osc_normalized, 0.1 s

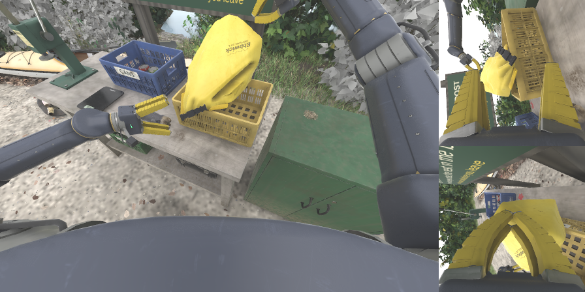R 877 -124 1273, 50 63 -59, -30 -51 -80, 0. L 486 204 1079, 41 -89 -22, -13 18 -98, 110. Camera 91 2 1473, 56 2 -83, 3 -100 0

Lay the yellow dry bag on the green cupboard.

[0.069, 0.028, -0.090, -0.014, -0.026, 0.017, 1.00, 0.077, -0.092, -0.010, 0.031, 0.000, 0.004, -1.00]
